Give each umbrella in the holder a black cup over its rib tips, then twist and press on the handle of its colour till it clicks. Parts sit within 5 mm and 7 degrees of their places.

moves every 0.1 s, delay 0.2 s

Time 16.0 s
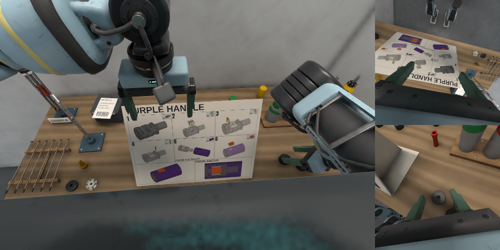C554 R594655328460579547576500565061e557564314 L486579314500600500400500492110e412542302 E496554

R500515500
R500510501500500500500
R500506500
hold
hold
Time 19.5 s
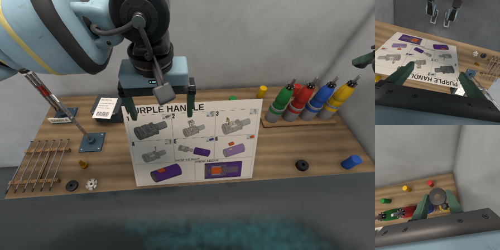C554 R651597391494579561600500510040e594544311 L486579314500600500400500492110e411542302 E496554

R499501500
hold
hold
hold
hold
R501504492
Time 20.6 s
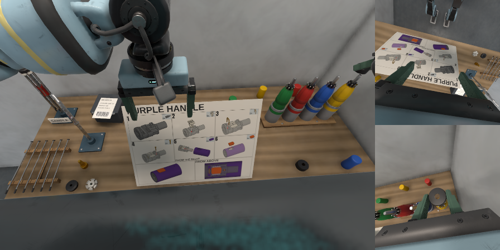C554 R653602386495579562600500509040e593544311 L486579314500600500400500492110e412542302 E496554

R500514499
R501513499
R500508499
R500502500
hold
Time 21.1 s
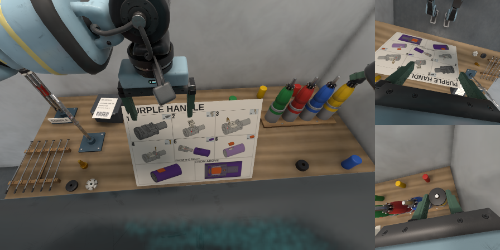C554 R654609384494579561600500509040e592547312 L486579314500600500400500492110e412542302 E496554

hold
R500505500
R500510500
R500512500
R500511500
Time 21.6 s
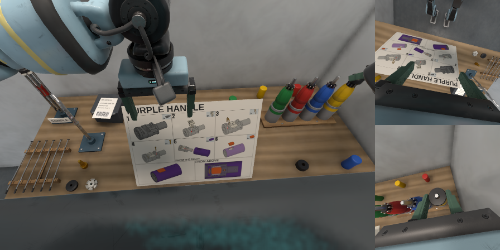C554 R654610384494579561600500509040e593548312 L486579314500600500400500492110e412542302 E496554

R500510500
R500509500500500499522
hold
R500502500500500500500
hold
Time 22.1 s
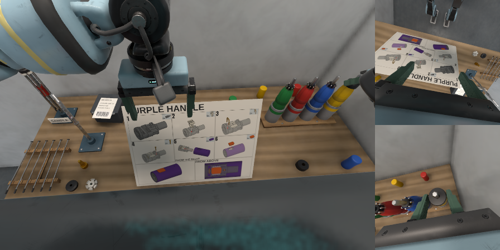C554 R654616384495579561600500509050e593551311 L486579314500600500400500492110e412542302 E496554

hold
Re502494499
Re504490499
hold
R500496500e501492500
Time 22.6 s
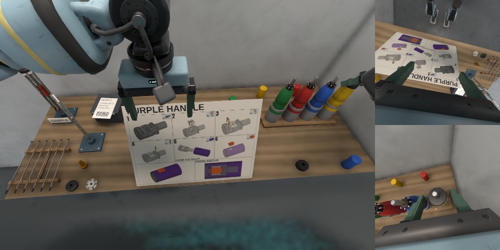C554 R654616384495579561600500508062e594551311 L486579314500600500400500492110e412542302 E496554

R500486500e498489501
R496473501500503500500
R488462502500507500500
R479461503500511500500
R471470504500516500500
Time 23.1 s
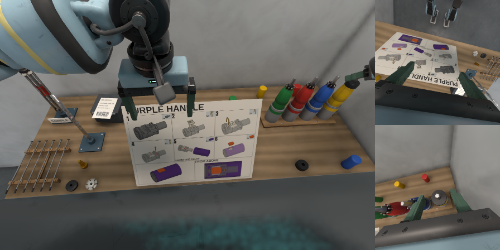C554 R652608384497579562600500505062e592545312 L486579314500600500400500492110e411542302 E496554

R467479504500519500500
R466483504500519500500e446483503
R466485504500520500500e449486499
R465486504499520500500e451489496
R465485504499520500500e454491494
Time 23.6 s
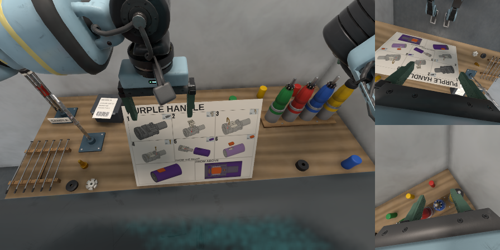C554 R637594386516578560597500475062e566532316 L486579314500600500400500492110e412542302 E496554

R466486504500519500500e457496493
R469487503500518500500e462501492
R475489502500515500500e471503493
R484492501500510500500
R493499501
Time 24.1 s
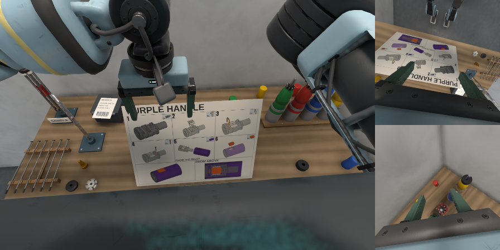C554 R619586387535579551582500443062e542528312 L486579314500600500400500492110e412542302 E496554

hold
hold
hold
hold
hold
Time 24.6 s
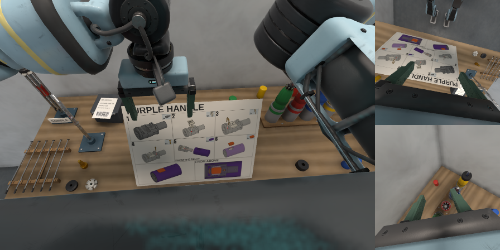C554 R616585388538579548579500438062e538529311 L486579314500600500400500492110e412542302 E496554

Re503491499
Re506482498
Re508479497
Re509480497
Re510480496
Re508486497
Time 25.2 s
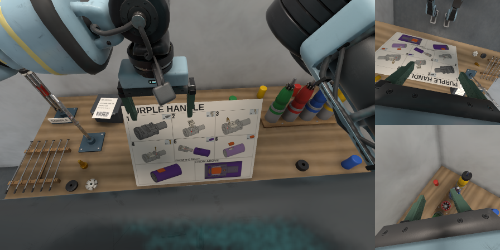C554 R616585387538579548579500438062e540524311 L486579314500600500400500492110e412542302 E496554

hold
hold
hold
hold
hold
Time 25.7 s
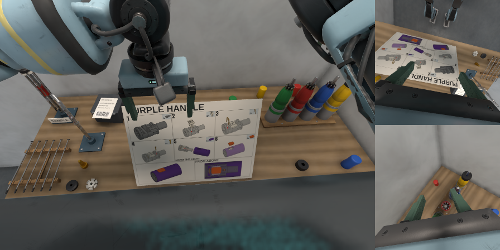C554 R616585388538579548579500438062e543518310 L486580314500600500400500492110e412542302 E496554

B500498496
B500495484
B501489466
B501484450
B500481441
B500481440
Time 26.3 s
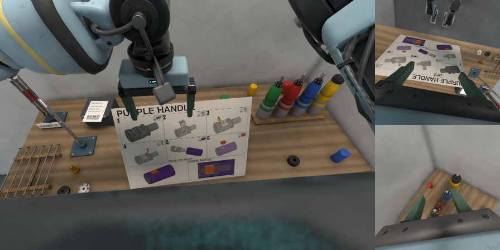C554 R616585388538579548579500438062e541518310 L486579314500600500400500492110e410542301 E496554

B501483446
B501487459
B500493476
hold
hold
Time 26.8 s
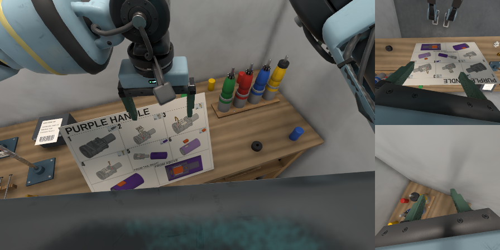C554 R616585388538579549579500438062e541518310 L486579314499600500400499492110e410542301 E496554

hold
hold
hold
hold
hold
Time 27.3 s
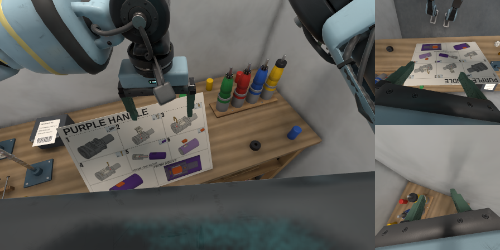C554 R616585388538579548579500438062e543518310 L486579314500600500400500492110e412542302 E496554

hold
hold
hold
R499491499500497500500 L494494504499497500460e494490497
R496485497500493500500 L486487509498494499460e487482494
R488494491500488500500 L476479515496489499460e480474490
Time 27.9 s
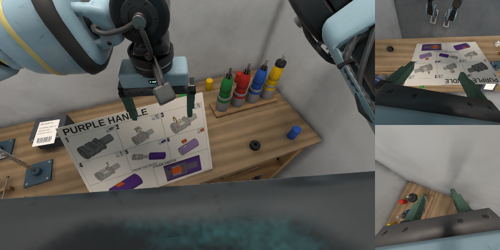C554 R616585388538579548579500438062e543518310 L486579314500600500400500492110e412542302 E496554

R480514484499484500500 L469476519494485499500e478475488
R476526480500482500500e501484493 L466475523494484498500e479483488
R475535478500482500500e498495497 L467480522493484498500e482488489
R473542476499481500500e494508502 L468488521493483498500e483488489
R472542475500480500500 L469493521494482498500e484493490
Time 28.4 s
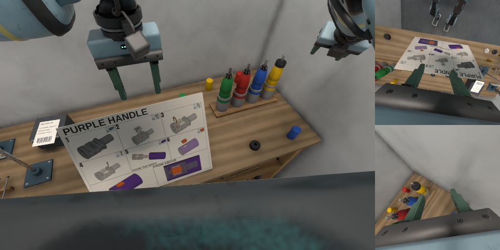C554 R609587382526579556591500458062e544508306 L473569323503600493404501471062e402531297 E496554

R472542475500480500500 L470501520494482497500e485502492
R472543475500481500500 L472509519494482496500
R472542475500481500500 L474516518494482496500
R472542474500480500500 L476523517495482496500
R472542474500480500500 L478531516495482496500
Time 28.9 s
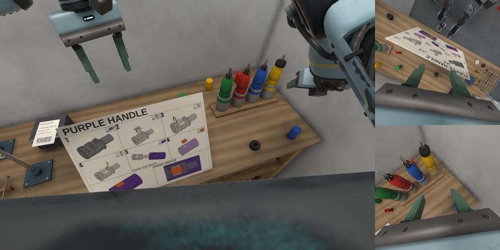C554 R594610368505579561600500492062e539517308 L457567333513598483419500442062e393530292 E496554

R472543473500480500500 L480538515495482495500
R471543473500481500500 L482545514496482494500
R472543473500481500500 L484550513497482494500
R473543475499481501500 L485552512497482495500
R476542477499482501500 L485553512497483495500
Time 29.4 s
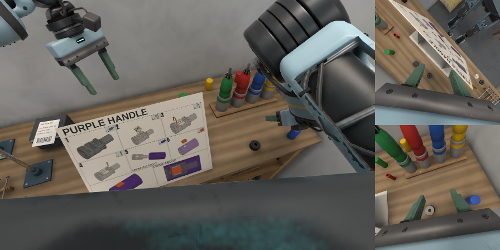C554 R579633354483579559596499528062e535535311 L445585342528594480443500418062e386541289 E496554

R484535484500485500500 L485552513498483494500
R492527491500489500500 L485552513498483493500
R498515497500494500500 L485552512499483493500
L485553513499483494500
R500500500 L484552513499483494500
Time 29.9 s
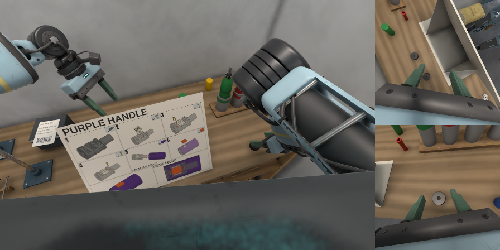C554 R568653344467579552584500554062e535553311 L437613349544589487472500404062e383557285 E496554

L485551514500483494500
L486551513501483494500
L487549512501484494500
L491540508501487495500
L497528505501491497500
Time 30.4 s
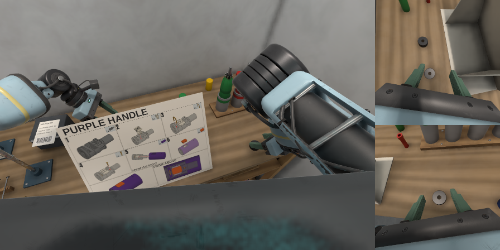C554 R568654343466579551583500556062e535554311 L429641356557582502504500400062e385572282 E496554

L499515502501495498500
L500505501
L500501500
hold
hold
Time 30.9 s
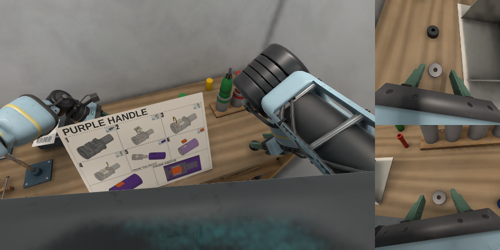C554 R568654344466579551583500556062e535554311 L426654358561579511518500402062e389581281 E496554

hold
R500506500e505502501 L502504502
R500512501 L504510503
R500517501 L505516502
R500519500 L503517502500500501500
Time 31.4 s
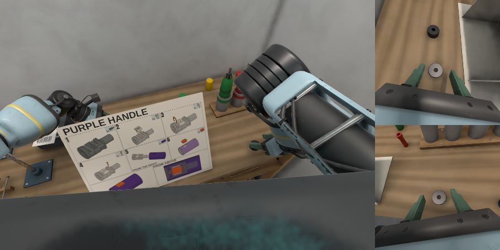C554 R568656344466579551583500556062e536554312 L427656359561579511518500402062e390581282 E496554

R500516500 L502514501
R500510500 L500510500
R500505500 L499506500
hold
hold
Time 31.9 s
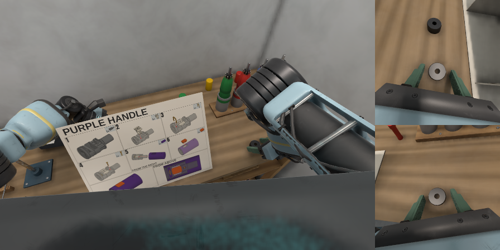C554 R568664344466579551583500556062e538561312 L428663359560579511518500402062e397585284 E496554

R499500500500500500460 L500500500500499500460
R499500500500500500460 L500500500500500500460
R500500500500500500460 L500500500500500500460
R500500500500500500460 L501499500500500500460
R500498500 L500498500500499500500
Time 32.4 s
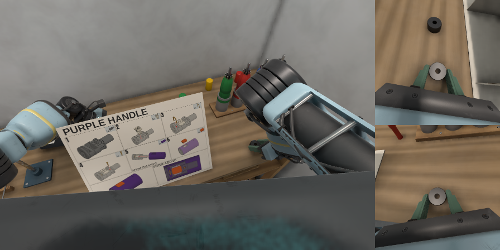C554 R568664344466579551583500556041e538561311 L428663359560579511518500402041e397585284 E496554

R500491501 L499491501500496500500
R500482503500501500500 L499481502500491500500
R501469508500503500500 L499470503500486500500
R502460514500505500500 L500463503500483500500
R503455521500507500500e494459501 L500460504500481499500e469472486
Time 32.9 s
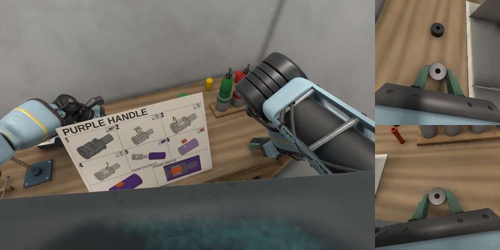C554 R568658345466579551584500555040e537558312 L428657360558579517528500404040e391583281 E496554

R504454524500508500500e503450501 L500460504500480499500
R504453526500508500500e505448499 L500461505500480499500
R504452526500508500500e503452495 L500462506500481499500
R504454525500508500500e504454492 L499464506499481499500
R504452526500509500500e506456490 L498463507500481500500
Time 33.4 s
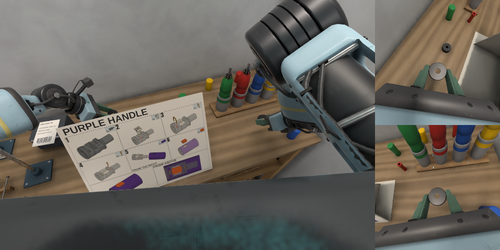C554 R570634357474579556590500543040e536535311 L428636362549579537560501420040e376568274 E496554

R504454528500509500500e506460489 L499465507500481500500
R504457530500509500500e504468489 L499467507500480500500
R505459535500509500500 L498465508500480500500
R506463539500510500500 L498465508499480500500
R507472544500511500500 L499468508499480499500
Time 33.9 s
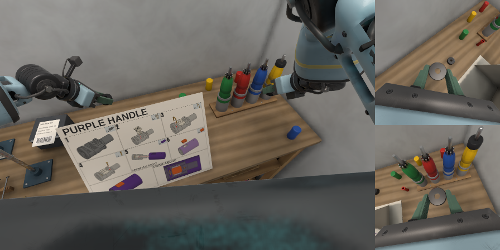C554 R572609372483579559596500528040e538513306 L427617366533579552584501446040e371556272 E496554

R507477548501511500500 L499468509500480500500
R508485551501511500500e505519510 L498468508500480500500
R508492552500511500500e503532514 L498467508500481500500
R506499551500510500500 L498468508500481500500
R505505547501508500500 L498470507500481500500
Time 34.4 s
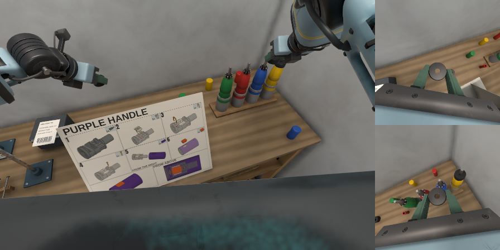C554 R576596397495579561600500508040e541513307 L426599370512579560598500480040e372549275 E496554

R505506537501506500500 L499472506500483500500
R503506524501504500500 L499479504500487500500
R501504511 L499489502
R500502503500501500500 L499496501500498500500
hold
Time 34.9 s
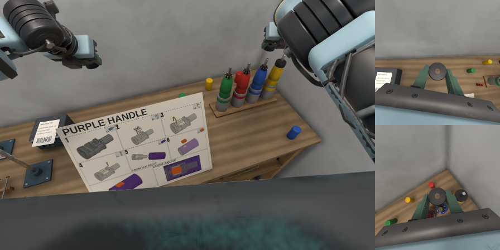C554 R578598416502579562600500497040e547531314 L425585373495579561600500508040e377543280 E496554

L500501500
hold
hold
hold
R498503491500500501500
R497507483e485492496
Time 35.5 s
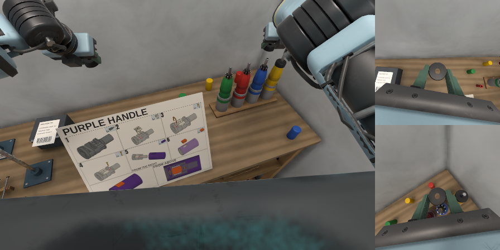C554 R578598416503579562600500496040e548533315 L425585373494579561600500509040e377543281 E496554

R497510481e483494495
R498513483
R499515489
R499515495
R500515498
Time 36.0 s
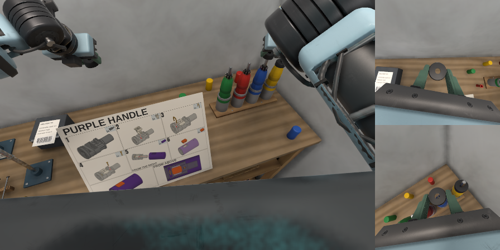C554 R577603409502579562600500496040e542530313 L425585373494579561600500509040e378543281 E496554

R500513499
R500508500
hold
hold
hold
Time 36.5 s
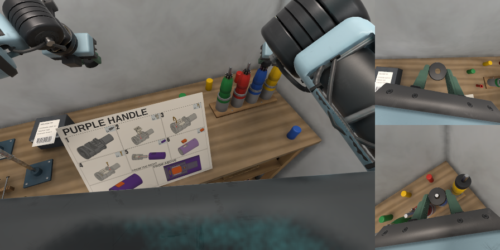C554 R577609408502579562600500496040e542533313 L425585373494579561600500509040e377543281 E496554

R500505500
R500510500
R500512500
R500511500
R500510499
R500508500500500500522
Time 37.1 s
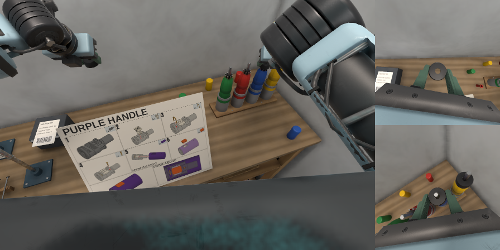C554 R577613408502579562600500496040e542535314 L425585373494579561600500509040e377543281 E496554

R500504500
hold
hold
R500500500e503497501
Re506494501 Le500496500
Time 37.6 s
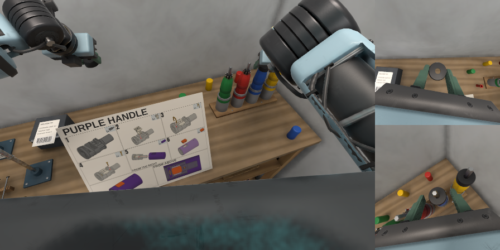C554 R577616408502579562600500496062e543537314 L425585373494579561600500509040e377543281 E496554

Re508493501
Re508492501
R499496500
R500488500
R501477494498501500500e489487495
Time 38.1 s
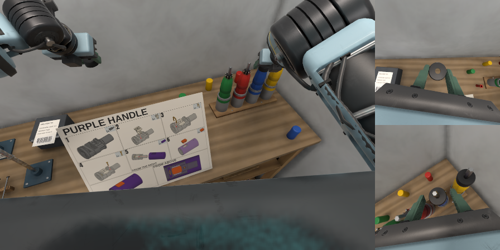C554 R577616408502579562600501496062e546534314 L425585373494579561600500509040e377542281 E496554

R504472481495504500500
R505479467491507501500
R508499453488510502500e483479490
R509517445485512502500e493479492
R509523442484512503500e499481494
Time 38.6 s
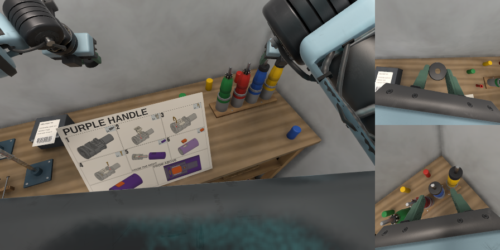C554 R579605398506584554599501489062e539526311 L425585373494579561600500509040e378542281 E496554

R509521442485513504500e501484495
R509523441485513504500e503489497
R508521442485512505500e502494498
R507521443485512506500e501499500
R507522443485512506500e503503502
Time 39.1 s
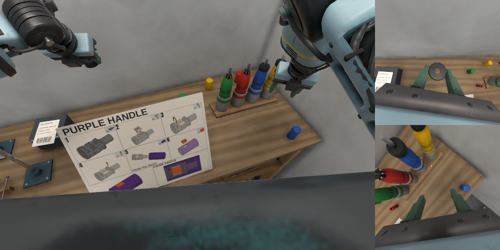C554 R584616367509596528594501466062e538516308 L425585373494579561600500509040e377542281 E496554

R507521445486512506500e507504504
R506516453489511506500e509502503
R503513464491508505500e508504504
R502507478495505503500
R500504490
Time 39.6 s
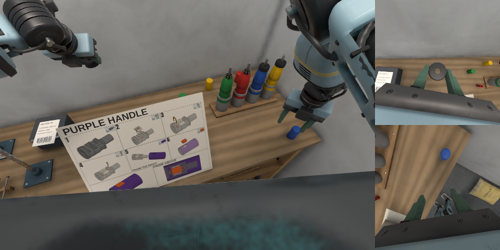C554 R587627340502600503585500447062e541517309 L425585373494579561600500509040e377542281 E496554

hold
hold
hold
B500500498
B499501491
B499502479
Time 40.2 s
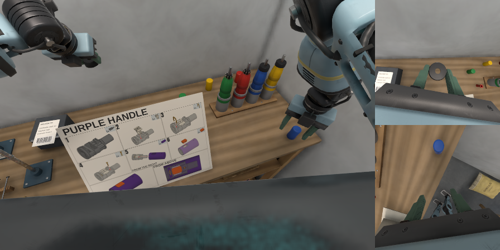C554 R588628335500600500583500445062e542517309 L425585373494579561600500509040e377542281 E496554

B498503467
B497504457
B496505448
B496506439
B496507432
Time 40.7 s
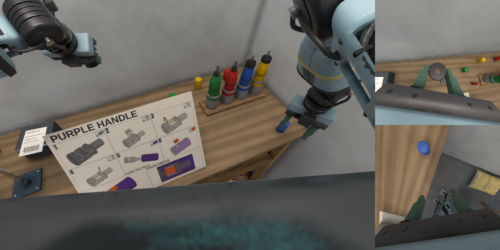C554 R588628335500600500583500445062e542517309 L425585373494579561600500509040e377542280 E496554

R500500500 B496508426
B495508423
B495508421
B495507421
B496507423
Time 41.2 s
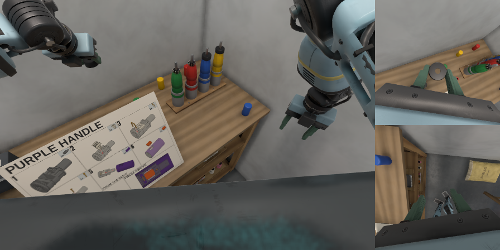C554 R588628335500600500583500445062e542517309 L425585373494579561600500509040e378542280 E496554

B496507427
B496507432
B496506439
B496505447
B497504457
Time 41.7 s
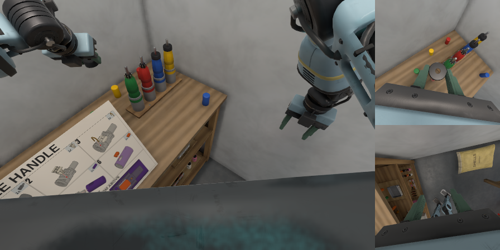C554 R588628335500600500583500445062e542517309 L425585373494579561600500509040e377542281 E496554

B498503467
B499502479
B499501490
hold
hold
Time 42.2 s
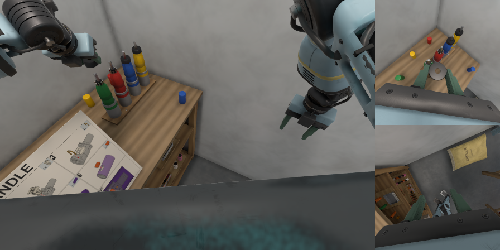C554 R588628336500600500583500445062e542517309 L425585373494579561600500509040e377542281 E496554

hold
hold
R500492500 L500503508500501500500
R500483500 L500506517500503500500
R500470500 L499510529500505500500
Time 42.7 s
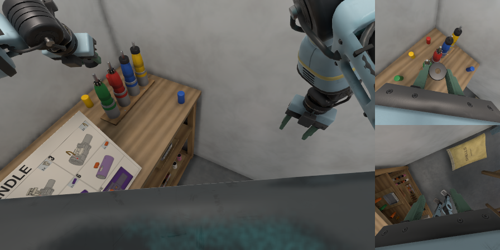C554 R588628335500600500583500445062e542517309 L425585373494579561600500509040e377542281 E496554

R500461500e496472486 L499514539500506500500
R500456501e504462482 L499516545501507500500
R500458500e508463481 L499516547501507500500
R500467500e506472484 L500515544501507500500
R500478500 L500513540501507500500
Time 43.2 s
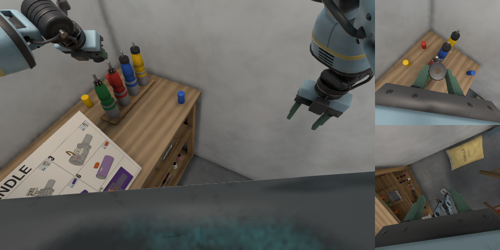C554 R588611335500600501583500445062e540505303 L425591390500579561600500500040e386546289 E496554

R500490500e504491494 L499513533500505501500
Re506493497 L499507525501503501500e532506515
L500504514501502500500
R500498500
hold
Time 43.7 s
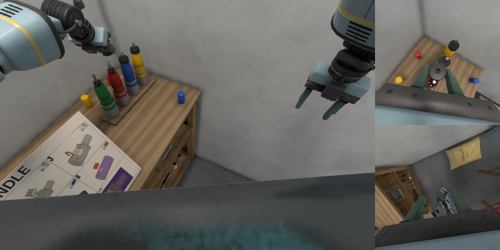C554 R588600335500600500583500445062e543495297 L424598408507579560599500489040e405551299 E496554

hold
hold
hold
hold
hold
L499503492
